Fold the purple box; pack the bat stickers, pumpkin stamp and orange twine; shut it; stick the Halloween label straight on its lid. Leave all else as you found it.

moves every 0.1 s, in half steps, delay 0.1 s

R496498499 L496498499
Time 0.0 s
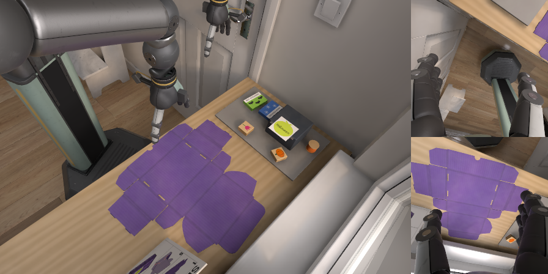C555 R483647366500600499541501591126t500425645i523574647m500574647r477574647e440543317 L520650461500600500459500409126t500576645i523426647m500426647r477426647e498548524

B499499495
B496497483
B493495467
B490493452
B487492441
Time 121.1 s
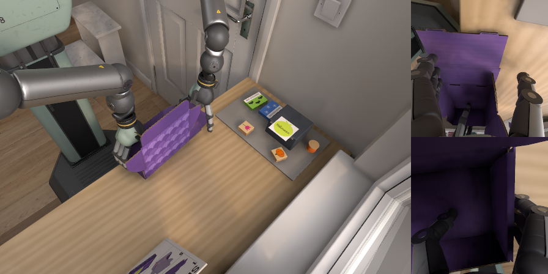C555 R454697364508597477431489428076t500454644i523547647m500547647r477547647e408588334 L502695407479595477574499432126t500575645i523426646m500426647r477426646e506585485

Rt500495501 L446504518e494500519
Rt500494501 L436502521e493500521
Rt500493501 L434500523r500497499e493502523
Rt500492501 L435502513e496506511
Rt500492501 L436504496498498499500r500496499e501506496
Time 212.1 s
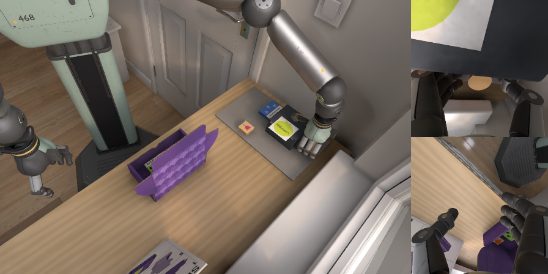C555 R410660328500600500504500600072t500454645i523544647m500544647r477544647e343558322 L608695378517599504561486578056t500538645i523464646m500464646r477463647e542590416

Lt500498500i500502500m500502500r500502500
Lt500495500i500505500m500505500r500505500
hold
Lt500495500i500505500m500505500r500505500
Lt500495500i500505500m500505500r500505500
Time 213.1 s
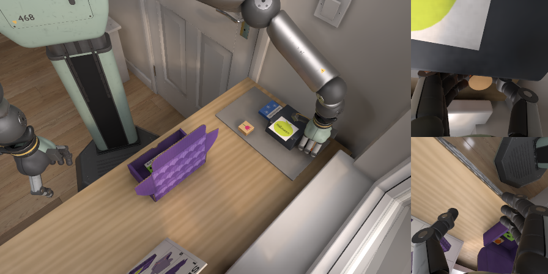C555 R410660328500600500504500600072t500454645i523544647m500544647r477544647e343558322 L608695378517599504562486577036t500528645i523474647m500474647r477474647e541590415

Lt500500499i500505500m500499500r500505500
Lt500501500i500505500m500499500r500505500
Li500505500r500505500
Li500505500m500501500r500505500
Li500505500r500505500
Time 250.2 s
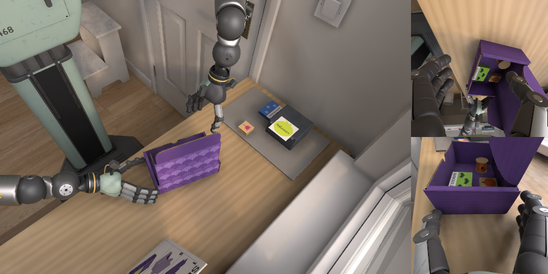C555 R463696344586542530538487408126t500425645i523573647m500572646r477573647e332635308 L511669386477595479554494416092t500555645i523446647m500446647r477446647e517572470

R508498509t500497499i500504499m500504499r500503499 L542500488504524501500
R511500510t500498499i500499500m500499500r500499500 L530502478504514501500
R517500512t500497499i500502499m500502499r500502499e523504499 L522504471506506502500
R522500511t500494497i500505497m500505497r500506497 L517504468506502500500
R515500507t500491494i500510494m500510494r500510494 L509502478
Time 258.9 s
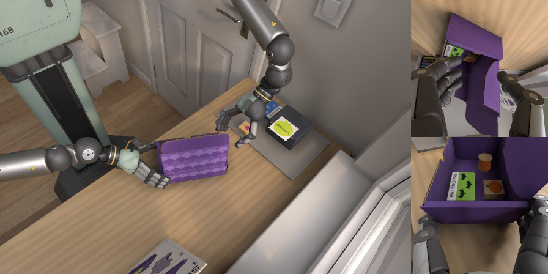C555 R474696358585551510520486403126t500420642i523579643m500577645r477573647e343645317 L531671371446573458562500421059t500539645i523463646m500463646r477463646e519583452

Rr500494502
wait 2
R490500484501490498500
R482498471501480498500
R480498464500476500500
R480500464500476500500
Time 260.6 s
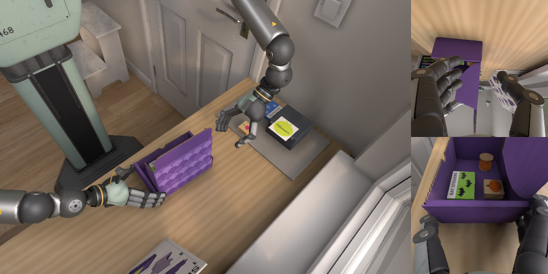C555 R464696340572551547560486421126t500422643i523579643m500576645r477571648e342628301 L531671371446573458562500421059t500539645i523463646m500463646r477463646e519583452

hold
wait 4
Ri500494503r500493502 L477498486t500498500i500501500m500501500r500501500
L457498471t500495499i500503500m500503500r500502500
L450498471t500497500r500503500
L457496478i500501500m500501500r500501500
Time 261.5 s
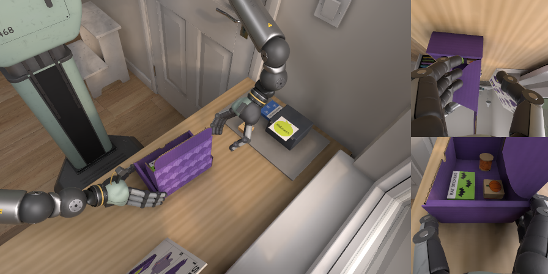C555 R464696340572551547560486422126t500422643i523580643m500576645r477571648e342628301 L525672367446573458562500421056t500537645i523464646m500464646r477464646e519584453

L463498484t500495500i500503500m500503500r500503500
L469498486t500498500
L473498487t500495500i500505500m500505500r500505500
L477498486t500495500i500505500m500505500r500505500
L480498489i500505500m500505500
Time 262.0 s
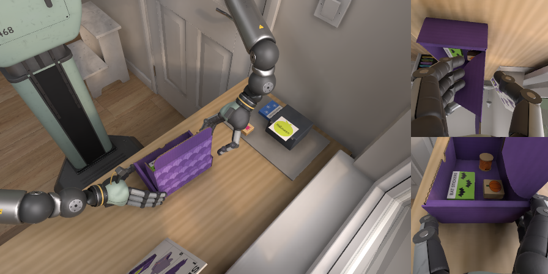C555 R464696340572551547561486422126t500422643i523580643m500576645r477571648e342628301 L517671362447573458562500421048t500533645i523468646m500468646r477468646e519586454

L483498493t500495500i500505500m500505500r500504500
Ri500495502m500488504 L487498494t500495500i500505500m500505500r500504500
L490498492i500505500m500505500r500499500
L490498491t500496500i500505500m500505500
L490498491t500496500i500505500m500505500
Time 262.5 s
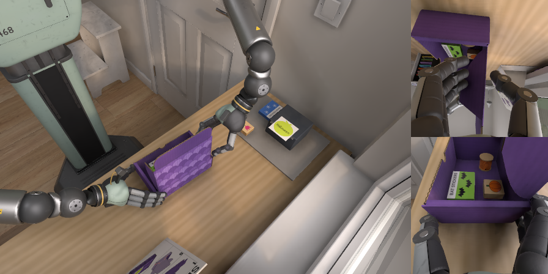C555 R464696340572551547560486422126t500422643i523580643m500576645r477571648e342628301 L514671360446573458562500421034t500527645i523475646m500475646r477472646e519586454

L490498491t500496500i500505500m500505500
L492498491t500496500i500505500m500505500
L494498492t500496500i500505500m500505500r500499500
L497498491t500495500i500505500m500505500
L497498491i500505500m500505500
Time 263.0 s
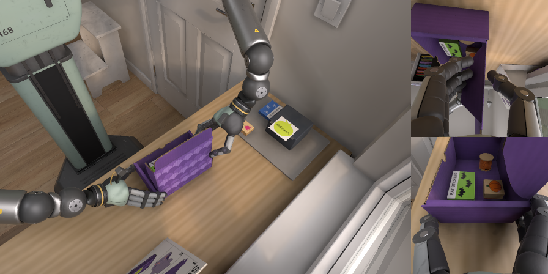C555 R464696340572551547560486421126t500422643i523580643m500576645r477571648e342628301 L512671358446573458562500421022t500522645i523482646m500482646r477469646e519587452

L496498492t500496500i500505500m500505500
Lt500496500i500504500m500499500
Lt500496500m500499500
Lt500496500
Lt500498499m500504499r500501500
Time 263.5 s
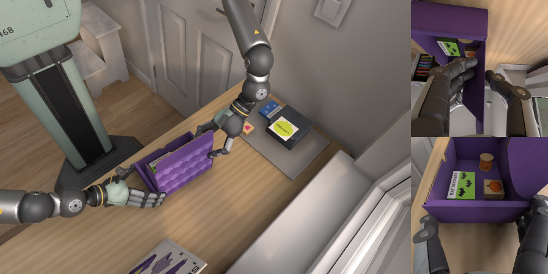C555 R464696340572551547560487421126t500422643i523580643m500576645r477571648e342628301 L512671356446573458562500421016t500517645i523488647m500483647r477469646e519587451

Lt500496498i500502499m500506499r500503500
Lt500494497i500504499m500508498r500505500
Ri500496502r500492502
Lt500497499i500502500m500506499r500502500
Lt500498500m500505499
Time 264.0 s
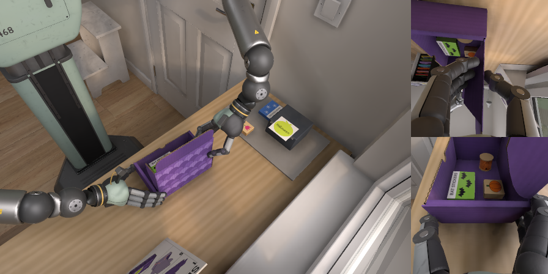C555 R464696340572551547560487421126t500422643i523580643m500576645r477571647e342628301 L512671356446573458562500421012t500514643i523491646m500485647r477473646e519587451

hold
Lt500497499m500505498
L499498497t500496499
Li500501500m500506499r500501500
L501498498
L501498498m500507498
Lt500496499i500501500r500501500
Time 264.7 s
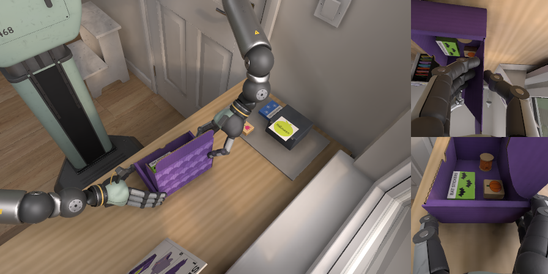C555 R464696340572551547560487421126t500422643i523580643m500576645r477571647e342628301 L513671356446573458562500421011t500514644i523491646m500485647r477473646e519587450

Lr500501500
Lm500507498
Li500501500r500501500
Rt500514505i500497501m500488504r500491503 Lm500508498
Lr500501500
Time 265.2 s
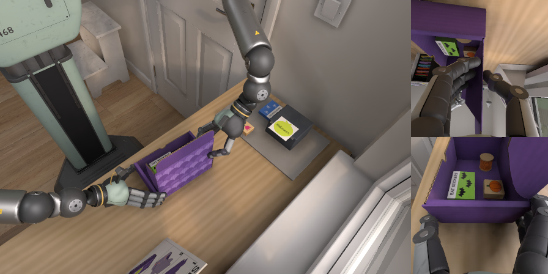C555 R464696340572551547560487421126t500422643i523580643m500576645r477571647e342629301 L513671355446573458562500421009t500513644i523492646m500486647r477474646e519587450

Lt500496499i500501500
hold
Lr500501500
Lm500506498
L499498504t500499500m500503499
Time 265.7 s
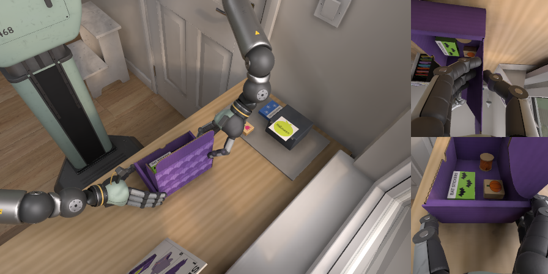C555 R464696340572551547560487421126t500422643i523580642m500576645r477571647e342628301 L513671355446573458562500421008t500513644i523493646m500487647r477475646e519587450

L499498508t500501500m500501500r500499500
L500498513i500499500m500499500
R497498501 L500498513t500499500i500499500m500501500
L501498511t500499499m500501499e503492499
L503498511499500502500t500499499i500499500m500500499r500499500
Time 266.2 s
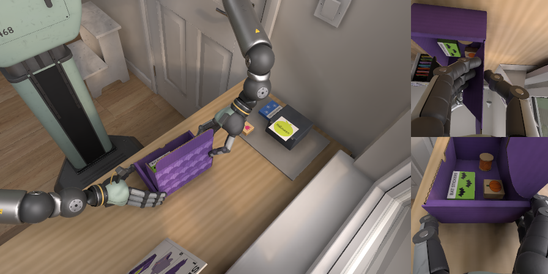C555 R464696340572551547561487422126t500422643i523580643m500576645r477571647e342628301 L513671358446573458562500421012t500515645i523493646m500486648r477474646e519587452

L504496514t500503499i500495500m500496499r500496500
L508498515t500502499i500497500m500497500r500499500
L512498516t500505499i500494500m500495500r500496500
L512498516i500494500r500498500
L512496516t500506500i500489501m500494500r500494500
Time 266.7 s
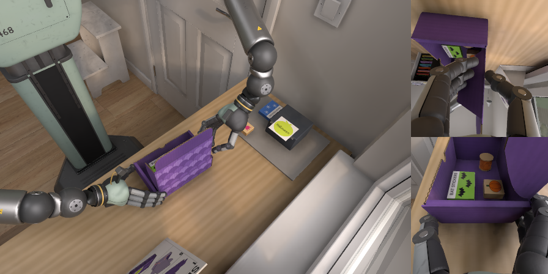C555 R464696340572551547561486422126t500422643i523580643m500575645r477571648e342628301 L516671361446573458562500421018t500518644i523488646m500482647r477470646e519585454

L513494517t500503501i500492501m500497500
L518492516t500506501i500491501m500495500r500493500
L522490516t500504501i500495500r500497500
L524490516t500507500i500493500m500494500r500496500
L524488516t500509500i500491500m500492500r500494500
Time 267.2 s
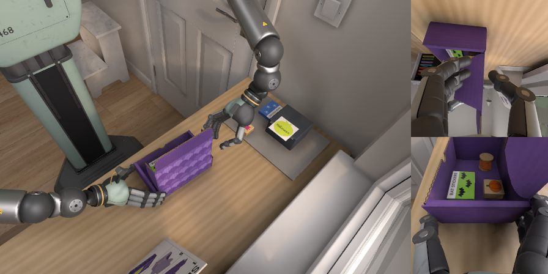C555 R464696340572551547561487422126t500422643i523580643m500575645r477571648e342628301 L522670366446573458562500421031t500525645i523477647m500477647r477463646e519584455

L516490509t500511500i500489500m500490500r500491500
Rt500513505i500498501m500487505r500490503 L505496504t500510500i500490500m500491500r500491500
Li500494500r500495500
L496498501r500499500
L496498501t500499500i500501500m500501500r500501500
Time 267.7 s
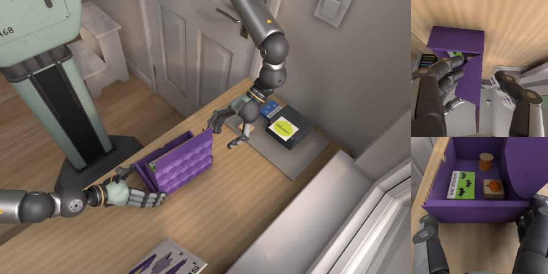C555 R464696340572551547561486422126t500422643i523580643m500576645r477570648e342628301 L525669367446573458562500421053t500536645i523465647m500466647r477454646e519583454

L489504496501500498500r500505500
L480512489t500497500i500503500m500503500r500508500
L473512485t500496500i500504500m500503500r500511500
L467506485t500496500i500504500m500504500r500512500
L469500486t500499500i500501500m500502500r500503501
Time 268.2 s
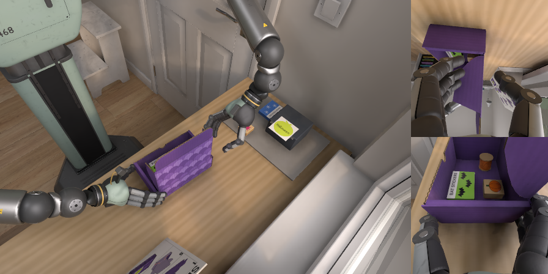C555 R464696340572551547561486422126t500422643i523580643m500576645r477570648e342628301 L521671365446573458562500421049t500534645i523468647m500468647r477462646e519584454

L473498487t500492498i500505499m500506499r500502500
L477498486t500484496i500509498m500510498r500505499
L479498487t500479494i500512497m500512497r500509498
L483498488t500480494i500512498m500512497r500511498
L487498489t500483495i500511498m500511498r500511498
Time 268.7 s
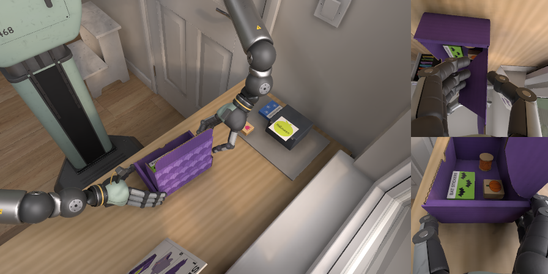C555 R464696340572551547560486422126t500422643i523580643m500576645r477570648e342628301 L515671361446573458562500421022t500519641i523478645m500479645r477470646e519585454

L486498491t500493499i500505500m500505500r500506500
L486498491t500498502i500503501m500503501r500505500
L485500489t500504503i500500501m500500501
L482500486t500508504i500498501m500498501r500502500
L484502484t500505503i500500501m500500501r500502500
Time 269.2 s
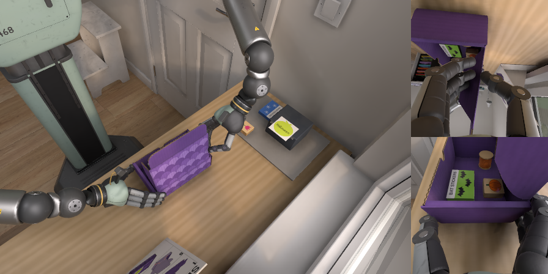C555 R464696340572551547560486422126t500421643i523580643m500575645r477570648e342628301 L512671358446573458562500421008t500512641i523485645m500486645r477476646e519586453

L490500486t500500501
L491498489t500496499
L493498489t500495499i500502500m500502500
L494498487t500495498i500503499m500503499r500502500
L497498489t500495498m500504499r500503500
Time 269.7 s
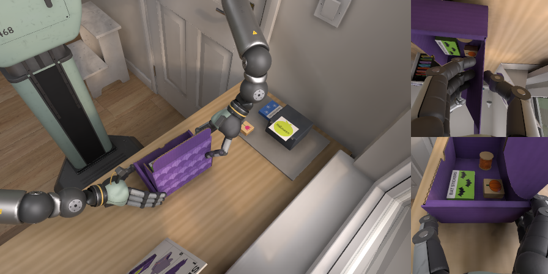C555 R464696340572551547560486421126t500421643i523580643m500575645r477570648e342628301 L511671355446573458562500421010t500513642i523485646m500485646r477477646e519587451

L498498493t500495498i500503499r500505499
Lt500495499i500503500m500505499
Lt500495499i500503500m500505499r500504500
Lt500495499i500503500m500506499r500503500
Lt500494498i500503499m500507499r500504500
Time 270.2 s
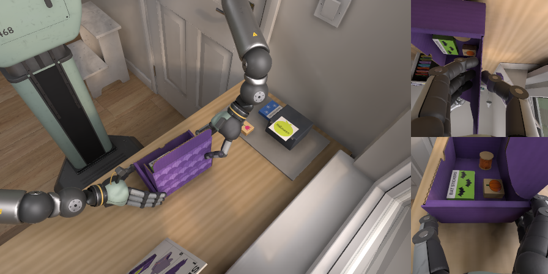C555 R464696340572551547560486421126t500421643i523580643m500575646r477570648e342629301 L511671354446573458562500421005t500509641i523489645m500487645r477482645e519587449

Li500503499
Lt500493497i500504499m500507498r500503499
Lt500492496i500505498m500508497r500503499
Lt500490496i500506498m500509497r500504499
Lt500491496i500505498m500508497
L502498507t500496499i500502500m500503499r500501500
L507498517t500500499i500499500m500500501r500499500
L510498520t500501500m500499500
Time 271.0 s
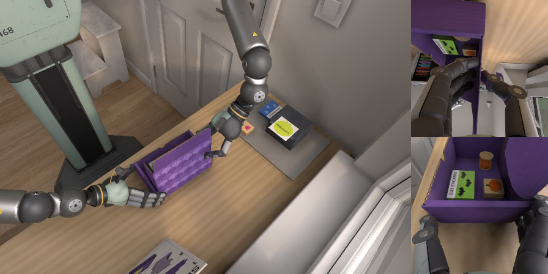C555 R464696340572551547560486421126t500421643i523580643m500575646r477570648e342629301 L511671354446573458562500421002t500508642i523491645m500488646r477485645e519587449

L507496517t500499500i500501500m500501500r500501500
L505498512t500499499i500501500m500501499r500501499
L503498511t500499499i500499500m500500499r500501499
L502498513t500502499i500495500m500496499r500497499
L504498514i500497500m500498500r500499500
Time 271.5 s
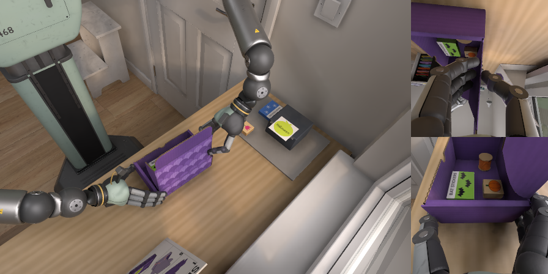C555 R464696340572551547561486422126t500421643i523580643m500575646r477570648e342628301 L513671358446573458562500421006t500511643i523491645m500487646r477482645e519586452

L508498515t500504500i500494501m500495501r500497500
L508498513t500504500m500497501
L508498513t500508500i500493500m500494500r500494500
L510498516t500507501i500496500m500497500r500496500
L513496517t500508502i500494501m500495500r500493501
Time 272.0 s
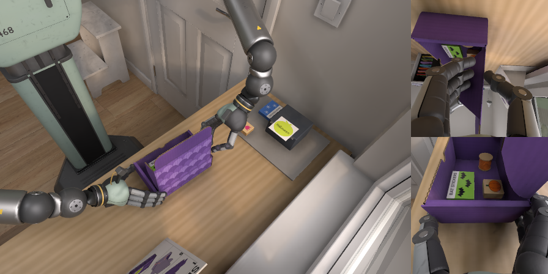C555 R464696340572551547561486422126t500421643i523580643m500575646r477570648e342628301 L515671361446573458562500421017t500517643i523484646m500482647r477477646e519586454

L516494516t500505502i500495501
L518492514t500507501i500493501m500493500r500495501
L520490515t500503501i500496500m500497500r500499500
L525488514t500505500i500494500m500495500r500497500
L522490516t500507500i500493500m500493500r500494500
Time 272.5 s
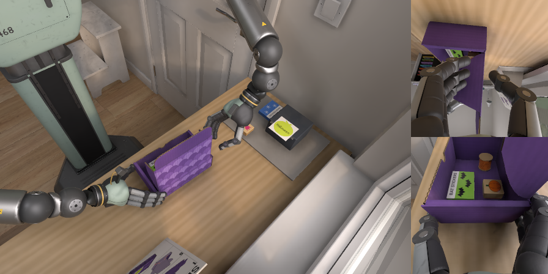C555 R464696340572551547561486422126t500421643i523580643m500575646r477570648e342628301 L521670365446573458562500421033t500526645i523476647m500475646r477470647e519584455

L513494511t500510500i500490500m500490500r500490500
Lt500509500i500492500m500491500r500492500
L498496499i500494500r500496500
Lt500504500
Lr500501500
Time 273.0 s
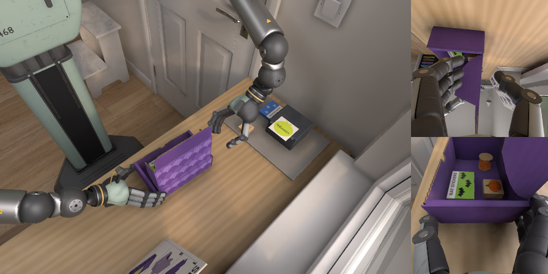C555 R464696340572551547561486422126t500421643i523580643m500575646r477570648e342628301 L524669368446573458562500421052t500535645i523466647m500465647r477461647e519583455

Lr500502500
L497498501r500503500
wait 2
L510480489507500492500t500503500i500497500m500497500r500498500
L523464476514502483500t500502500i500498500m500498500r500499500
L526456466517502480500t500505500i500495500m500495500r500495500
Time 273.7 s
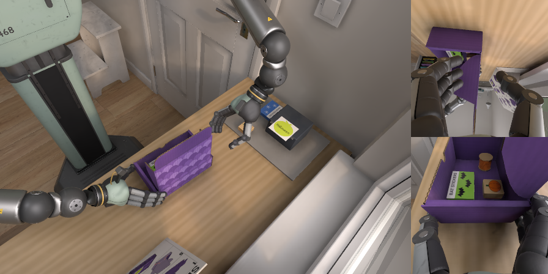C555 R464696340572551547561486422126t500421643i523580643m500575646r477570648e342628301 L527666366449576460562500421057t500538645i523463647m500463647r477463647e519582454

L525458468519502481500t500502500i500499500m500499500r500499500
L526456466519502481500t500505500i500496500m500496500r500496500
L520456464519502481500t500502500i500499500m500499500r500499500e489452423
L506454456521502480500t500505500i500495500m500495500r500495500
L488450448524502476500t500501500i500499500m500499500r500498500
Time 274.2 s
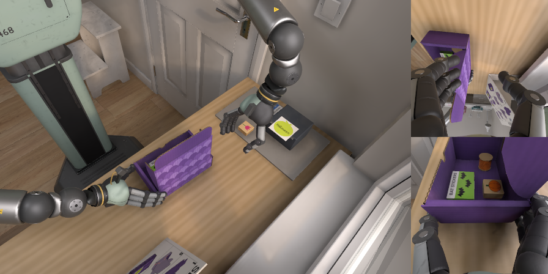C555 R464696340572551547561486422126t500421643i523580643m500575646r477570648e342628301 L534655357463590475561503420065t500542645i523460647m500460647r477460647e518570437

L469452440527502475500t500504500i500496500m500496500r500495500
L456456433526502477500t500501500i500499500m500499500r500499500
L436470431523502480500t500505500i500495500m500495500r500496500e443462391
L418482429518502483500t500501500i500499500m500499500r500499500e440464407
L408490432514500483500t500505500i500496500m500496500r500496500e438474413
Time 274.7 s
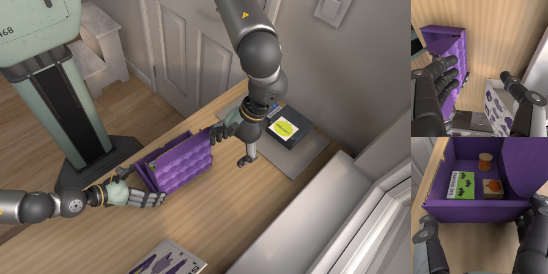C555 R464696340572551547561486422126t500421643i523580643m500575646r477570648e342628301 L523646339482598497560509421072t500546645i523456647m500456647r477456647e508558411

L408494434513500485500t500502500i500499500m500499500r500499500
L409494443512500489500t500505500i500495500m500496500r500495500e431492421
L412496461509500490500t500505500i500495500m500495500r500495500e441488441
Rt500514505m500489504r500490503 L427496510504500493500e487480494
L439498552e531482542
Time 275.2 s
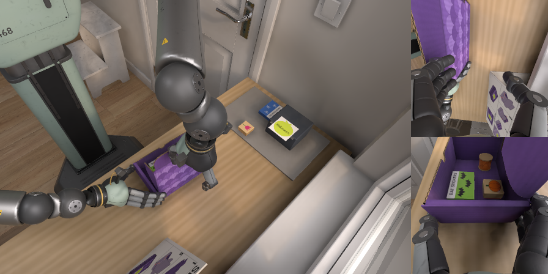C555 R464696340572551547561486422126t500421643i523580643m500575646r477570648e342628301 L499644325494599508561510422082t500550645i523451647m500451647r477451647e491553392

L449506574496500499500
L448516576494500498500
L446526571495500496500
L447536565495500496500i500499500m500499500
L451546560495502496500
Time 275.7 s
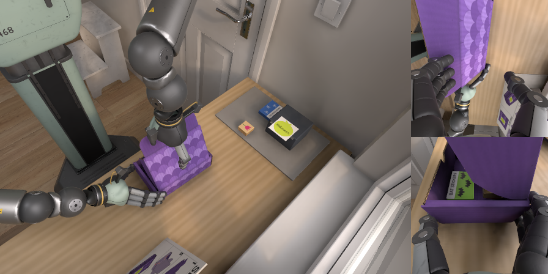C555 R464696340572551547561486422126t500421643i523580643m500575646r477570648e342628301 L484649343498600504562505421085t500552645i523450647m500450647r477450647e502550406

L455554555495502496500r500498500
L461562550493500496500m500498500
L464566545493500496500
L471568539493500496500
L477568531493500496500
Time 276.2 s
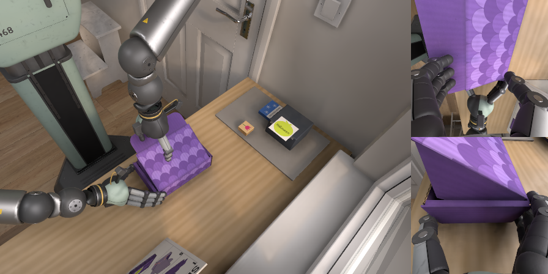C555 R464696340572551547561486422126t500421643i523580643m500575646r477570648e342628301 L474665356502600498561498421085t500552645i523449647m500449647r477450647e508559412

L482566524493500496500r500498499
L488556517494500494500
L492534510
Lr500500501
Rt500515506 L499500502498500499500r500501501
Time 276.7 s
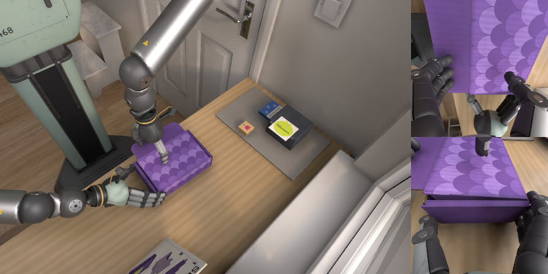C555 R464696340572551547561486422126t500421643i523580643m500575646r477570648e342628301 L471679360506600494561491421086t500552645i523449647m500449647r477448646e509569411

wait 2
Lm500501500
hold
Lr500502500
L502500501
hold
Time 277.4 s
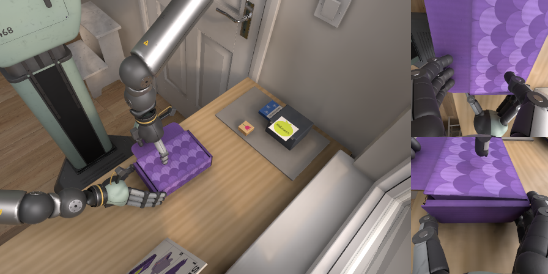C555 R464696340572551547561486422126t500421643i523580643m500575646r477570648e342628301 L471679360506600493561491421086t500552645i523449647m500449647r477448647e510569412

hold
hold
L496510507490500492500
L492522512482500486500
L492522512478500482500
L496518507476500482500
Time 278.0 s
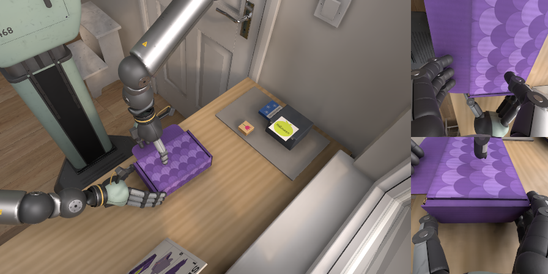C555 R464696340572551547561486422126t500421643i523580643m500575646r477570648e342628301 L470681361511598486561482422085t500552645i523449647m500450647r477450647e510571412

L499518502475500481500m500499500
L504516495476500482500r500497500
L511510487485500487500
L516506482492498491500r500498500
L514504483r500499501
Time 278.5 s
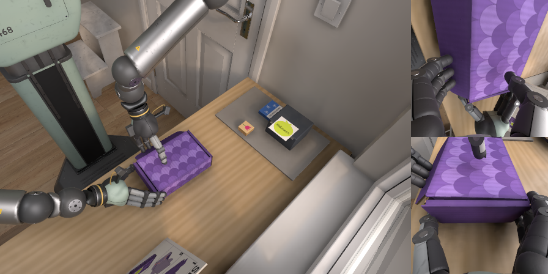C555 R464696340572551547561486422126t500421643i523580643m500575646r477570648e342628301 L471684360523592469557461427087t500553645i523448646m500448646r477449646e509575410

Li500503500
Lm500504500r500503501
Li500505501m500505501r500504502
L506504496497500497500t500499500i500504500m500504500r500504501
Rm500487505r500488504 L510496489502500501500t500501500i500502501m500502501r500503501
L514488483507498504500t500494501i500505501m500505501r500506501
